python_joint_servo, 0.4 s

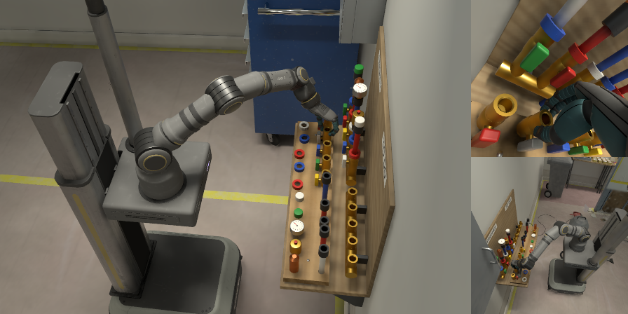R joints -21 53 31 73 -74 63 104, 553 281 81, 5 -3 -100, 89 -45 6, 20, tips 12 22 105, 20 54 106, 5 54 105. Torso joints 452. Base. Camera 516 -925 1348, -15 64 -76, 99 15 -7
arm.servo_j([-0.367, 0.926, 0.534, 1.278, -1.288, 1.107, 1.820])
arm.gripper.move(0.020)
arm.move_thumb(0.012, 0.022, 0.105)
arm.move_index(0.020, 0.054, 0.106)
arm.move_middle(0.005, 0.054, 0.105)
torso.move(0.452)
base.move(0.000, 0.000, 0.000)

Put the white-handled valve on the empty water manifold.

arm.servo_j([-0.296, 0.799, 0.608, 1.306, -1.232, 1.172, 1.719])
arm.gripper.move(0.005)
arm.move_thumb(0.014, 0.033, 0.102)
arm.move_index(0.019, 0.047, 0.104)
arm.move_middle(0.005, 0.050, 0.103)
